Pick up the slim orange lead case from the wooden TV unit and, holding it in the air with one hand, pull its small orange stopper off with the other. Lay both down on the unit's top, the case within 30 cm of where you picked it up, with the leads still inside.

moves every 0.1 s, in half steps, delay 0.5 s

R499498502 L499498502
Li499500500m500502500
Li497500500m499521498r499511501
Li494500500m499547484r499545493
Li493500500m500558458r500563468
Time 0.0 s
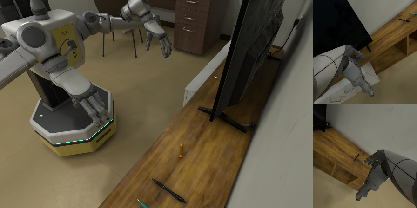C543 R447601354500600500583500444104t509490633i525612635m507613635r489613631e352590337 L498610471500600500417500556104t509510633i525388635m506387635r489387631e491605561

Lm501541454r501553444
Lm501517467r502524450
Lr501505473
Lm500501493r500500492
Lr500500497
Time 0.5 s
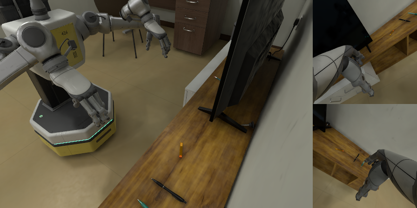C543 R447601354500600500583500444104t509490633i525612635m507613635r489613631e352590337 L498610471500600500417500556088t509510633i520388635m505424626r487418629e491605561

Ri499500500m500498500 Lr500500499
Ri497500500m499479498r500489501 Lm500500499
Ri494500500m498453484r499455493
Ri493500499m500442458r499437468
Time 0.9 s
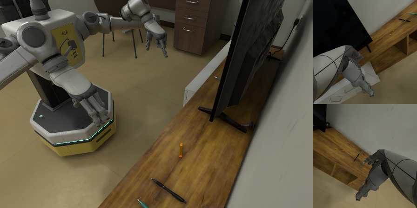C543 R447601354500600500583500444104t509490633i525612635m507613635r489613631e352590337 L498610471500600500417500556073t509510633i517389635m506453584r489457573e491605561

Rm501459454r500447443
Rm502483467r501476450
Rr501495477
Rm500499493r501499493
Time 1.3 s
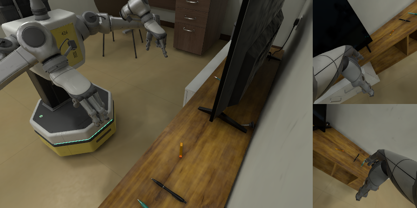C543 R447601354500600500583500444094t509490633i522612635m505588632r488596632e352590337 L498610471500600500417500556073t509510633i517389635m506453581r489457572e491605561

Rr500500497
Rm500500497 L500500494t500496501i499502501
Rr500501498 L502508476500496500500t501493501i499505501e506482487
L506518453497494500500t501492501i499507501e509468484
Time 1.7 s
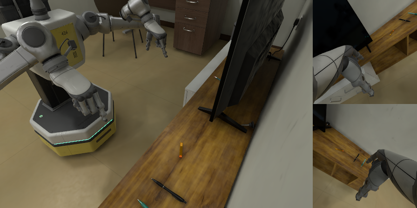C543 R447601354500600500583500444074t509490633i517612634m507547585r489543575e352590337 L498610471500600500417500556073t509510633i517389635m506453581r489457572e491605561

L512526434497490500500t501491500i500505500e513468469
L512534421496488502500t501491500i500505500e517496441
L514538410494488500500t501491499i500506500
L515542402494486500500t502491495i500509499
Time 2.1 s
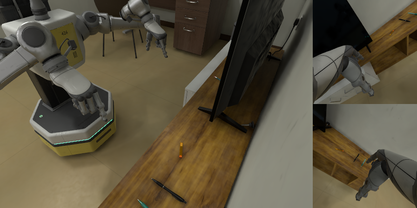C543 R447601354500600500583500444074t509490633i517612634m506547581r489543572e352590337 L498611470500600500417500556070t509508634i516391635m506453581r489457572e491605561

L518542399494486500500t502490492i500510495
L516542398494486500500t502490490i500509493
L516542398493486499500t502490492i500509490
L516542398493486499500t502490495i501509492
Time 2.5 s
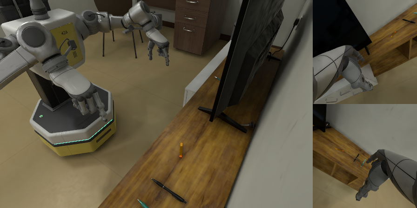C543 R447601354499600500583500444074t509490633i517612634m507547581r489544571e352590337 L502618453499600498413500549052t511495634i516400636m506453581r489457572e495602548

L516544398494486500500t501493498i501510495
L516542398494486500500i501510499
L515542400493486499500t500498500i500505500
L515542400493486499500t500498500i500504500e475514410
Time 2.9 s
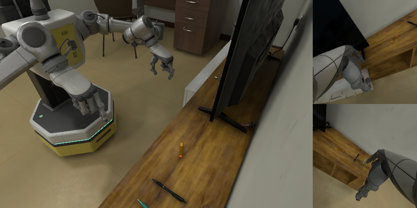C543 R447601354500600500583500444074t509490633i517612634m507547581r489544571e352590337 L505626435497600496409499542035t514483625i516412630m506453581r489457572e496607533

L516542401493484499500t500497501e470508409
L516542401493484499500t499501500i501506499m500500499r500500499
L515538405494486498500t500494498i502511496m500500497r500500497
L515536412494488498500t500499500i500501500m501500500r501500500
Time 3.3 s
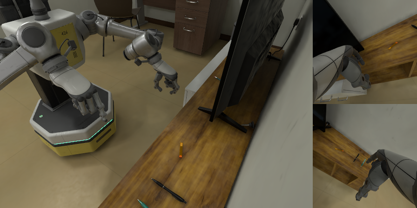C543 R447601354500600500583500444074t509490633i517612634m507547581r489544571e352590337 L510636412497600492405499531020t515475622i517425624m506453581r489457572e493613509

L511530425494490498500t500498500i499497501m500500501r500500501
L510526440494492500500i499494502
L508518454496492499500
L506512468496494499500
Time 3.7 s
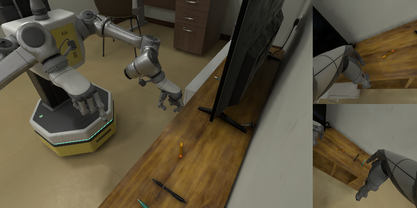C543 R447601354500600500583500444074t509490633i517612634m507547581r489544571e352590337 L514645392497599490402499521015t516473622i518431622m506453579r489457570e487614490

L502506483
hold
hold
hold
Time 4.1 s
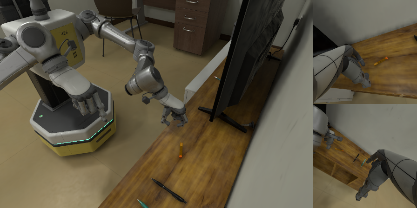C543 R447601354500600500583500444074t509490633i517612634m507547581r489544571e352590337 L517650378497599488401499515015t516471622i518427624m507453580r489457571e479613477

hold
hold
hold
hold
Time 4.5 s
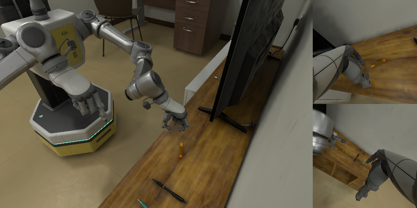C543 R447601354500600500583500444074t509490633i517612634m507547581r489544571e352590337 L517651376498599486401500514015t516471622i518427624m506453580r489457571e478614474

hold
L500496503
hold
hold
L499496502
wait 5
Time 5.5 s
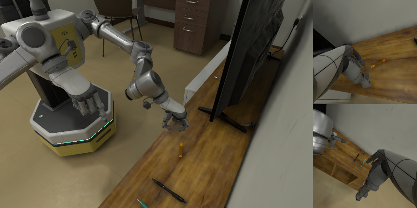C543 R447601354500600500583500444074t509490633i517612634m507547581r489544571e352590337 L517651376498599486401500514015t516471622i518427624m506453580r489457571e478614475

hold
L500498503
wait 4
L507512492
L517528480
L523540473
L528542471
L523542473
L518540479
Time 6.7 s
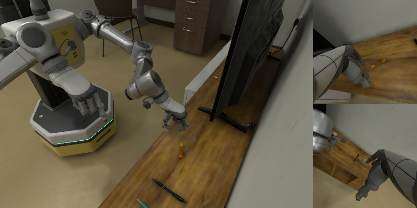C543 R447601354500600500583500444074t509490633i517612634m507547581r489544571e352590337 L517651376498599486401500514015t516471622i518427624m506453580r489457571e478614475

L510536488
L505532497
L502524501
L500516503
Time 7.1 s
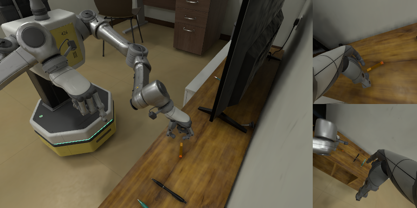C543 R447601354500600500583500444074t509490633i517612634m507547581r489544571e352590337 L523661369497599487401499514015t516471622i518427624m506453580r489457571e470614465

L499508502
hold
hold
hold
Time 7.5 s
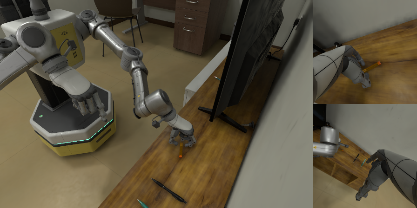C543 R447601354500600500583500444074t509490633i517612634m507547581r489544571e352590337 L525668367497599486401499514015t516471622i518427624m506453580r489457571e466616461

Lt500500501
L497500503t500499501i500500501
Lt500496501i500504501
Lt501495500
L499502502t501495500i500505500
Lt501495500i501505500
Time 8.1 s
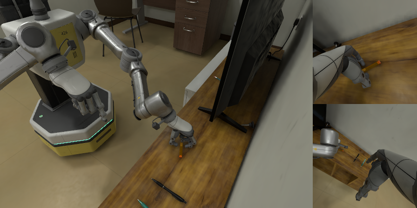C543 R447601354500600500583500444074t509490633i517612634m507547581r489544571e352590337 L525669367498599486401500514015t516471622i518427623m506453580r489457571e465616461

L496502502t501495500
Lt501495500i501504500
Lt501495500i500504500
Lt501495500i500504500
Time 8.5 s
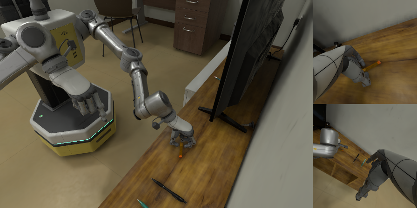C543 R447601354500600500583500444074t509490633i517612634m507547581r489544571e352590337 L525669367498599486401500514009t517467622i518430623m506453580r489457571e465616461

Lt500499500i499500500
Lt500497499i500503499m500500499r500500499
Lt500493497i501507497m500500497r500500497
Lt501491496i502509496m500500496
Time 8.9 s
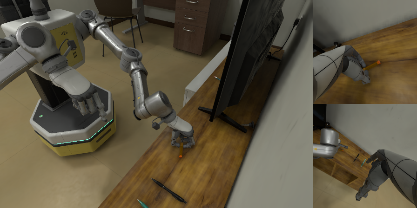C543 R447601354500600500583500444074t509490633i517612634m507547581r489544571e352590337 L525669367498599486401500514001t518461622i519435623m506453580r489457571e465616461

Lt500492497r500500497
Lt500491497m500500497r500500497
Lt500491497i501508497m500500497r500500497
Lt500492497m500500497r500500497
Lt500492497m500500497r500499497
L497494503t500492497m500500497r500499497
L497486503t500492497m500500497r500499497
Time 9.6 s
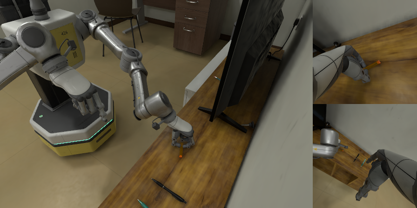C543 R447601354500600500583500444074t509490633i517612634m507547581r489544571e352590337 L525669367498599486401500514000t518459621i519436622m507453576r489457568e465616461

L500480503t500492498m500499497
L500474503t500492497r500499498e504484498
L499470504t500491497m500499498r500498499
L499466504t500491497i501508497m500499499
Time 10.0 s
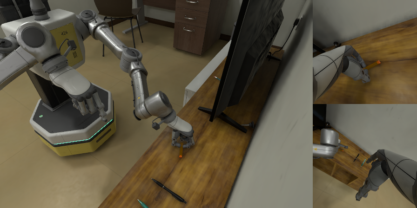C543 R447601354500600500583500444074t509490633i517612634m507547581r489544571e352590337 L525669367498599486401500514000t518459621i519436623m507453572r489456564e465616461

L497466503t500491497
L499468502t500490496i501509496
L499476502t501490496
L499486502t501490496
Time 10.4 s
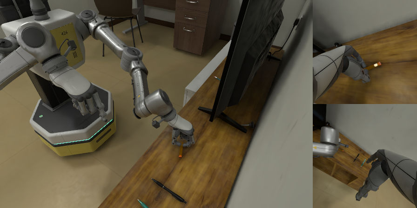C543 R447601354500600500583500444074t509490633i517612634m507547581r489544571e352590337 L525666367498599486401500514000t518459622i519437623m507452569r489455561e467615462

L499492504t501490496
L499496504t501490496
Lt500490496
Lt500490496
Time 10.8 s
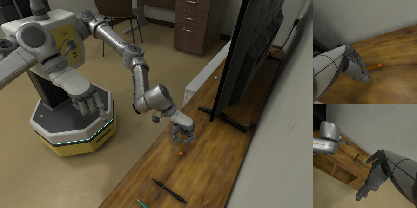C543 R447601354500600500583500444074t509490633i517612634m507547581r489544571e352590337 L525659367498599486401500514000t518459622i519437623m507451568r489453561e468612462

Lt500490496
Lt500490496
Lt500490496
Lt500490496
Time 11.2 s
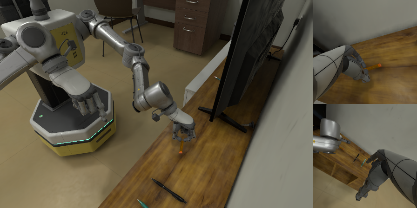C543 R447601354500600500583500444074t509490633i517612634m507547581r489544571e352590337 L525658367498599486401500514000t518459622i519437623m507451568r489453561e469611463

Lt500490496
Lt500490496
Lt500490496
Lt500490496
Lt500490496
Lt500490496
Lt500490496
Lt500490496
Lt500490496
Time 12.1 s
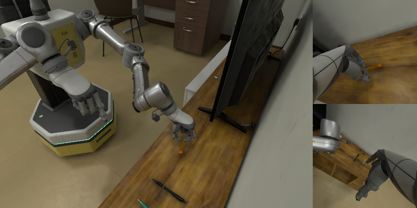C543 R447601354500600500583500444074t509490633i517612634m507547581r489544571e352590337 L525658367498599486401500514000t518459622i519437623m507451568r489453561e469611462

Lt500490496
Lt500490496
Lt500490496
Lt500490496
Lt500490496
Lt500490496
Lt500490496
Lt500490496
Lt500490496
Lt500490496
Lt499490496
Lt499490496
Lt499490496
Lt499490496
Lt499490496
Lt499490496
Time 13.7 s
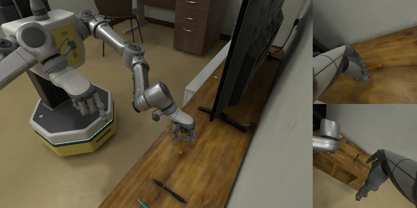C543 R447601354500600500583500444074t509490633i517612634m507547581r489544571e352590337 L525658367498599486401500514000t518459622i519437623m507451568r489453561e469611462

Lt499490496
R503498500498498499500t501504501i500492502 L496494502499500502500t499490496i502509496
R508502494495494493500t501508501i499490502 L487486497496500507500t499490496
R517506486495488488500t502510500i500489501 L477476490493498515500t499491496
R523508480492484482500t502510500i500490500 L468468485489498522500t499491496
R528510477490480478500t502510500i500490500 L462462483485498527500t499491496
R532512472490478475500t502510500i500490500 L459456483485498530500t499491496
R534514469490476475500t502511500i500490500 L456454481484496531500t499491496
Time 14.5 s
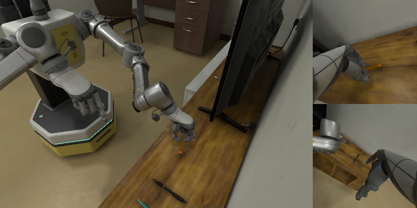C543 R448601353501600500583499444069t509492634i517608635m507547581r489544571e352590337 L524657367497599486401499514000t518459622i519437623m507451568r489453561e469611463

R534516469488476474500t502511500i500489500 L453454478483496533500t499491496
R534516469487476473500t502510500i500489500 L452456480483498533500t499491496
R536516467487476473500t502509500i500489500 L454456479484498534500t499491496
R536514467489476472500t501508500i500489500 L454456479484498534500t499491496e495478490
